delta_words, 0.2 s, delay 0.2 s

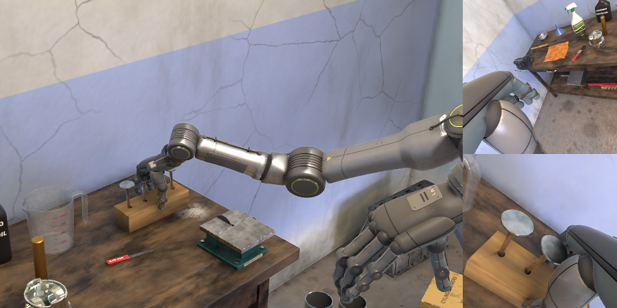R -185 994 1651, 0 100 2, -70 -1 72, 64, tips 19 16 148, 25 97 149, 5 98 149, -15 98 144, -33 94 130. L 241 567 746, 0 100 0, 100 0 2, 114, tips 18 13 147, 25 -124 148, 5 -124 149, -15 -125 145, -33 -123 122. Camera 1057, 2 46 89, 100 -4 0

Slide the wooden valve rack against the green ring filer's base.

R right 70 up 8 near 32 ccw 1 close 15t499535492i499480497m500488498r500496500l500500500 L right 0 tipaway 0
